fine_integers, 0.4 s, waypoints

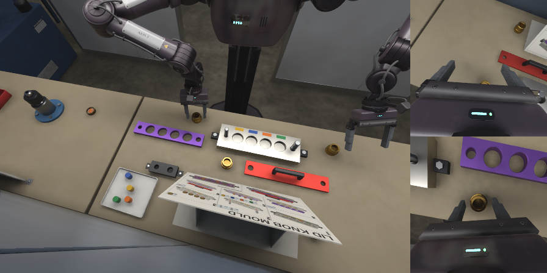R 349 -171 33, 28 5 -96, 19 -98 0, 62. L 453 433 136, 65 16 -74, 24 -97 0, 110. Base. Camera 825 -18 767, -45 -12 -88, -17 98 -4
34932,-17101,3286,-30679,-2885,-4414,6224,45345,43320,13604,-28339,-3443,-10877,11000,0,0,0

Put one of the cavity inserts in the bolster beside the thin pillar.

34911,-17091,3205,-30691,-2881,-4366,3024,45325,43310,13614,-28339,-3444,-10878,11000,1,4,2
